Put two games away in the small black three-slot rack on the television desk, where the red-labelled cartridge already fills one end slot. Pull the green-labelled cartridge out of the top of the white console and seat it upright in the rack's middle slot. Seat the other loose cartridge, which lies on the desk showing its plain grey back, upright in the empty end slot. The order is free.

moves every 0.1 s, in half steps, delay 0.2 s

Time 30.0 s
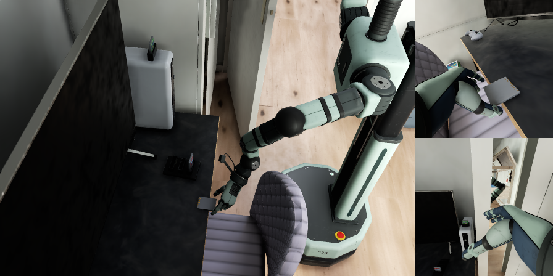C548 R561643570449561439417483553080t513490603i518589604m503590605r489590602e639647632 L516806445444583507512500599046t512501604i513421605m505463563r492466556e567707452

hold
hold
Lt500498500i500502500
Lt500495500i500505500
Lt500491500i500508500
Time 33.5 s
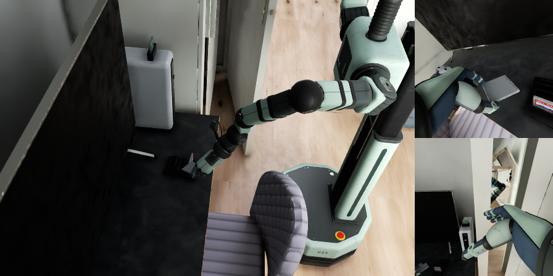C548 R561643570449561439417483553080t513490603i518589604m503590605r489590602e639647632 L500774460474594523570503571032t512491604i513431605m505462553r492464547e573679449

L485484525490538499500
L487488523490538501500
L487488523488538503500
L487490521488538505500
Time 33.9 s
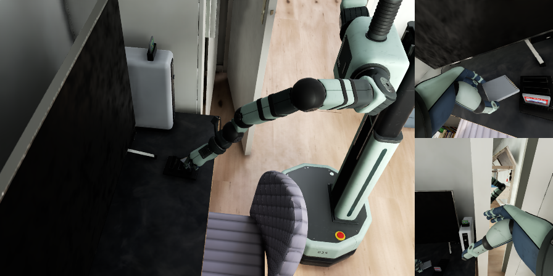C548 R561643570449561439417483553080t513490603i518589604m503590605r489590602e639647632 L496772465481596522587506549032t512491604i513431605m505462553r492464547e574677449

L489492521488536505500
L491496520486536507500
L491498520486536507500
L489498519486536509500
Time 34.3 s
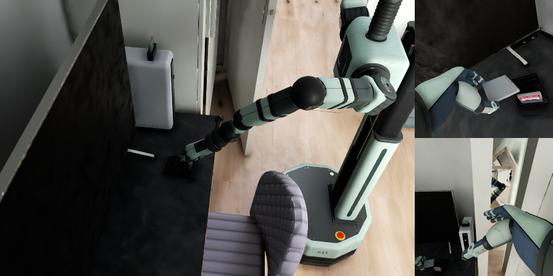C548 R561643570449561439417483553080t513490603i518589604m503590605r489590602e639647632 L493770470483597517596513523032t512491604i513431605m505462553r492464547e573677450

L491498518486536509500
L491498518486536509500
L491498518486536509500
L493500518487534511500
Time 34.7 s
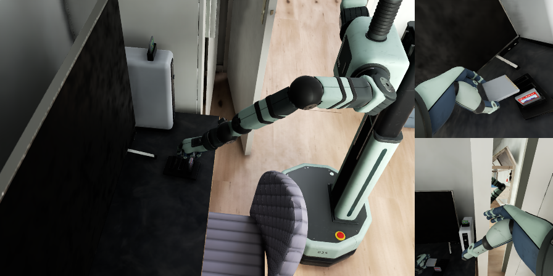C548 R561643570449561439417483553080t513490603i518589604m503590605r489590602e639647632 L491770473481597512598519496032t512491604i513431605m505462553r492464547e572678451

L493500516485534513500
L493500514485534513500
L493498514485534513500
L495500514485532515500
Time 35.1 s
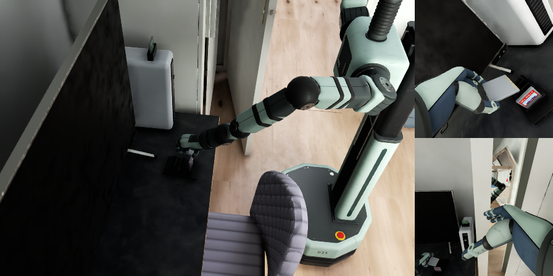C548 R561643570449561439417483553080t513490603i518589604m503590605r489590602e639647632 L489770477476597507592525469032t512491604i513431605m505462553r492464547e571680453

L497500514485532517500
L497500514485532517500
L495498512485532517500
L495500512485532517500t502488499
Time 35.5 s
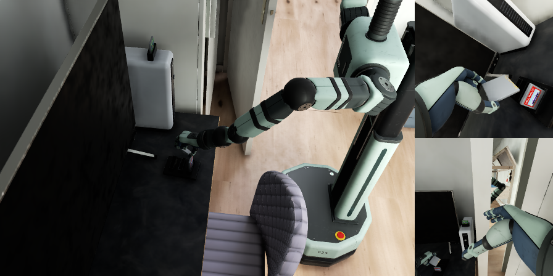C548 R561643570449561439417483553080t513490603i518589604m503590605r489590602e639647632 L487771480466594503579530446032t512491604i513431605m505462553r492464547e569682455

L497502514485532517500
L497500512485532517500
L497502512485532517500
L497502510483530519500
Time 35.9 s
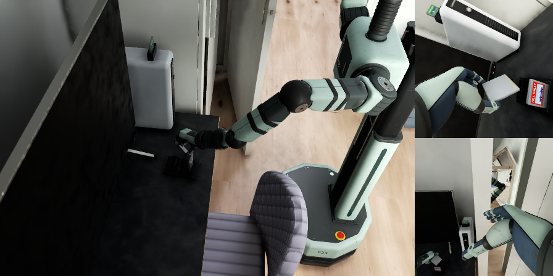C548 R561643570449561439417483553080t513490603i518589604m503590605r489590602e639647632 L485771482456590501560531426032t514491605i513431605m505462553r492464547e568686456

L499502510485530521500
L498502508485530521500
L500504506485530521500
L500504506485530521500
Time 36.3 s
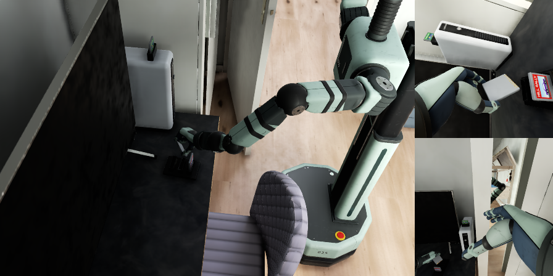C548 R561643570449561439417483553080t513490603i518589604m503590605r489590602e639647632 L484772484444583502538528412032t514491605i513431605m505462553r492464547e566691457

L500504506485528523500
L500506506487528523500
L500506506487528523500
L500504504485530523500
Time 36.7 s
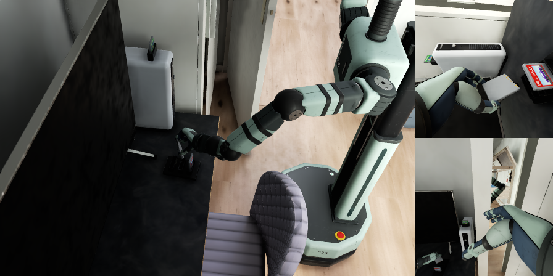C548 R561643570449561439417483553080t513490603i518589604m503590605r489590602e639647632 L483773486432573507514523404032t514491605i513431605m505462553r492464547e565697458

L500504504485530523500
L500504504485528523500
L500504504487528523500
L500502506489522519500t500488499
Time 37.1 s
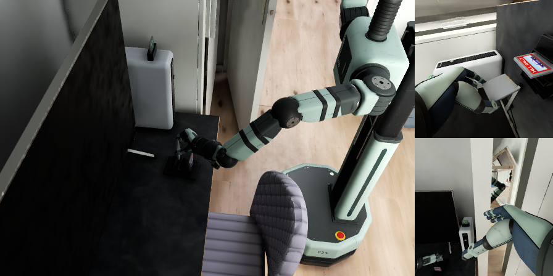C548 R561643570449561439417483553080t513490603i518589604m503590605r489590602e639647632 L482774487424563515491512401032t514491605i513431605m505462553r492464547e565705458

L500502502493514512500
L502500504496508506500
L502498502498506504500
hold
